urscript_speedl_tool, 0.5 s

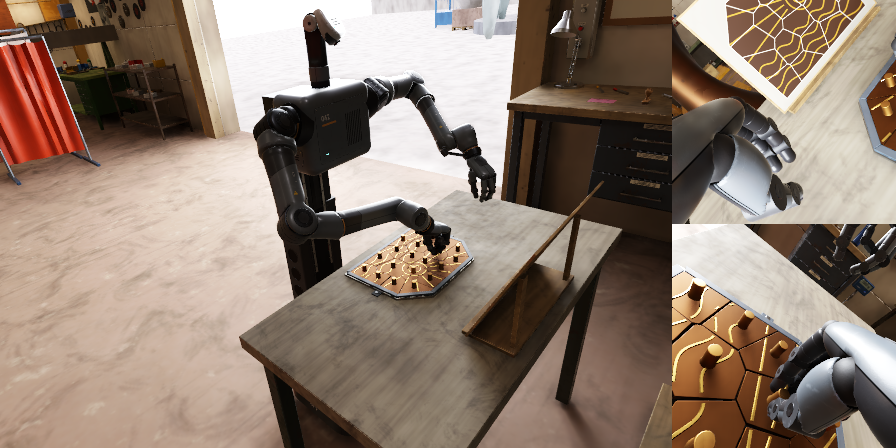R 253 767 1196, 8 99 7, 79 -10 60, 4, tips 17 35 123, 24 57 125, 6 54 124, -14 43 57. L 435 658 1341, 2 100 -7, -41 8 91, 21, tips 16 -28 123, 25 -65 124, 6 -65 125, -13 -40 66. Base. Camera 802, -5 47 88, 99 10 0

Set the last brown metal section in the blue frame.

speedl(in_tool([0.000, 0.000, 0.000, 0.00, 0.00, 0.00]), a=5) # right
rq_move(235) # right
set_thumb([-0.004, -0.037, 0.012]) # right
set_index([0.002, 0.026, 0.008]) # right
set_middle([0.000, 0.015, 0.006]) # right
set_ring([0.000, 0.000, 0.000]) # right
speedl(in_tool([0.000, 0.000, 0.000, 0.00, 0.00, 0.00]), a=5) # left
rq_move(200) # left
set_thumb([0.000, 0.000, 0.000]) # left
set_index([0.000, 0.000, 0.000]) # left
set_middle([0.000, 0.000, 0.000]) # left
set_ring([0.000, 0.000, 0.000]) # left
set_base([0.000, 0.000, 0.000])
